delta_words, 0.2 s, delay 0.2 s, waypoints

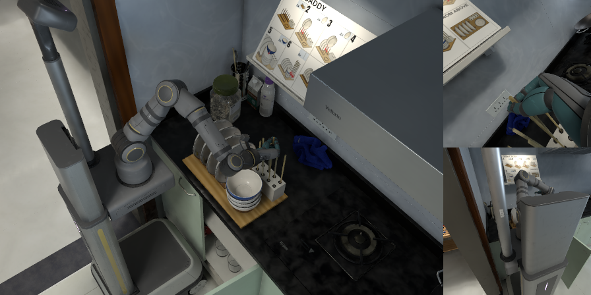R 189 1196 1030, 28 19 94, 94 17 -31, 0, tips 12 35 105, 14 43 105, 6 37 57. Base. Camera 2323, 0 77 64, 100 0 0

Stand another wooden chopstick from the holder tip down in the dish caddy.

R left 1 down 3 away 1t501507498i501493498m500500501 B500500500
